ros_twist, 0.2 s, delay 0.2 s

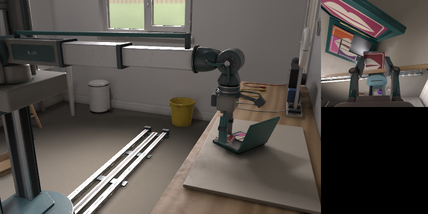R 952 -51 66, 0 -1 -100, -7 -100 1, 52. Base. Camera 1078 -902 440, -35 88 -32, 93 37 0

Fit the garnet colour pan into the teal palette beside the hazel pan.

twist: {linear: {x: 0.028, y: 0.018, z: -0.015}, angular: {x: -0.03, y: 0.01, z: -0.32}}
gripper: {position: 0.047}
cmd_vel: {linear: {x: 0.000, y: 0.000}, angular: {z: 0.00}}
